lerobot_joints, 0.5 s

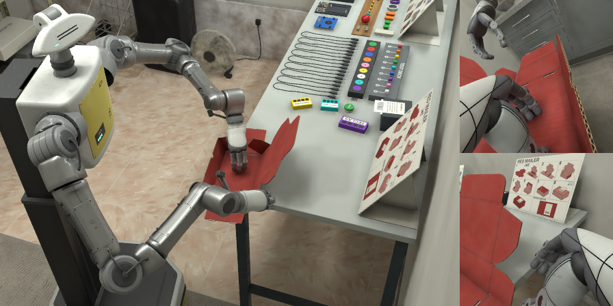R joints 28 37 -44 114 39 -53 64, 599 -48 910, -11 60 -79, 98 18 0, 47, tips 13 19 135, 25 82 136, 6 82 135, -11 83 131. L joints 26 58 -46 120 70 -54 -23, 503 202 839, 1 -1 -100, -26 97 -1, 49, tips 13 -18 134, 25 -84 136, 7 -84 136, -11 -84 131. Torso joints 774. Base. Camera 741 -1289 2240, -13 73 -67, 99 13 -4
{"right_j1.pos": 28.3, "right_j2.pos": 37.1, "right_j3.pos": -43.7, "right_j4.pos": 114.0, "right_j5.pos": 38.5, "right_j6.pos": -52.7, "right_j7.pos": 63.8, "right_grip.pos": 45, "right_thumb_x.pos": 13.4, "right_thumb_y.pos": 19.2, "right_thumb_z.pos": 134.5, "right_index_x.pos": 25.0, "right_index_y.pos": 82.0, "right_index_z.pos": 135.5, "right_middle_x.pos": 6.4, "right_middle_y.pos": 81.9, "right_middle_z.pos": 135.4, "right_ring_x.pos": -11.3, "right_ring_y.pos": 82.9, "right_ring_z.pos": 131.2, "left_j1.pos": 25.6, "left_j2.pos": 57.7, "left_j3.pos": -46.4, "left_j4.pos": 120.2, "left_j5.pos": 70.2, "left_j6.pos": -53.9, "left_j7.pos": -22.6, "left_grip.pos": 48, "left_thumb_x.pos": 13.3, "left_thumb_y.pos": -18.3, "left_thumb_z.pos": 134.1, "left_index_x.pos": 24.6, "left_index_y.pos": -83.6, "left_index_z.pos": 135.7, "left_middle_x.pos": 6.6, "left_middle_y.pos": -84.2, "left_middle_z.pos": 135.7, "left_ring_x.pos": -11.1, "left_ring_y.pos": -84.2, "left_ring_z.pos": 131.1, "t1.pos": 773.9, "forward.pos": 0.0, "left.pos": 0.0, "turn_left.pos": 0.0}

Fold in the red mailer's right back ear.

{"right_j1.pos": 23.3, "right_j2.pos": 27.4, "right_j3.pos": -40.1, "right_j4.pos": 106.7, "right_j5.pos": 23.5, "right_j6.pos": -51.1, "right_j7.pos": 73.1, "right_grip.pos": 45, "right_thumb_x.pos": 13.3, "right_thumb_y.pos": 19.0, "right_thumb_z.pos": 134.5, "right_index_x.pos": 25.0, "right_index_y.pos": 82.2, "right_index_z.pos": 135.6, "right_middle_x.pos": 6.4, "right_middle_y.pos": 82.4, "right_middle_z.pos": 135.8, "right_ring_x.pos": -11.3, "right_ring_y.pos": 83.0, "right_ring_z.pos": 131.2, "left_j1.pos": 25.2, "left_j2.pos": 57.3, "left_j3.pos": -46.6, "left_j4.pos": 119.0, "left_j5.pos": 70.6, "left_j6.pos": -53.1, "left_j7.pos": -24.0, "left_grip.pos": 49, "left_thumb_x.pos": 13.6, "left_thumb_y.pos": -18.3, "left_thumb_z.pos": 133.8, "left_index_x.pos": 24.9, "left_index_y.pos": -86.1, "left_index_z.pos": 136.0, "left_middle_x.pos": 6.8, "left_middle_y.pos": -84.2, "left_middle_z.pos": 135.1, "left_ring_x.pos": -11.0, "left_ring_y.pos": -85.1, "left_ring_z.pos": 131.4, "t1.pos": 773.0, "forward.pos": 0.0, "left.pos": 0.0, "turn_left.pos": 0.0}
